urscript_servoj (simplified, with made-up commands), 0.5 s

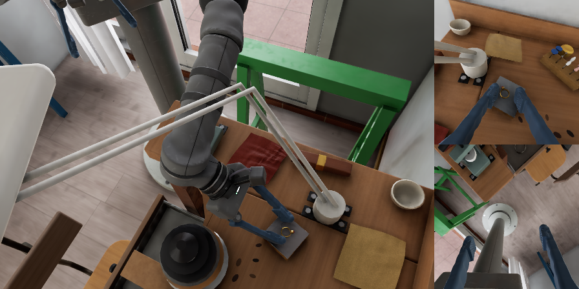R joints 111 33 -74 124 -104 127 -140, 327 -94 241, 0 0 -100, 20 -98 0, 124. L joints 92 -8 -116 35 -143 90 70, 805 101 50, 55 50 -67, 69 -72 2, 31. Camera 952 -9 731, -48 8 -87, 36 93 -11
right: servoj([1.9338, 0.5838, -1.2904, 2.1723, -1.8218, 2.2123, -2.4358])
right: rq_move(0)
left: servoj([1.5989, -0.1365, -2.0207, 0.6098, -2.4970, 1.5681, 1.2234])
left: rq_move(191)

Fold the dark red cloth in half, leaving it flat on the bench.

left: servoj([1.6630, -0.0404, -1.9775, 0.9244, -2.5472, 1.6301, 1.6867])
